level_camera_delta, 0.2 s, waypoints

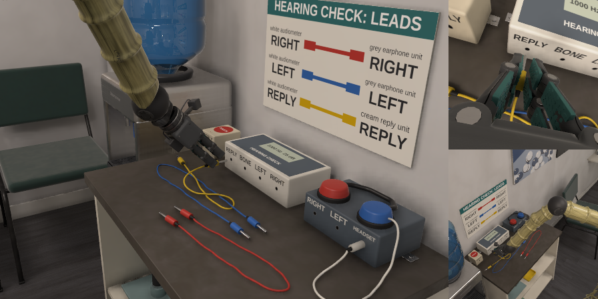R -26 456 1075, 59 72 37, 52 1 -85, 13. Camera 516, 0 38 93, 100 -1 0

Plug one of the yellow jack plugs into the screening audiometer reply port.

R505499503500499500487
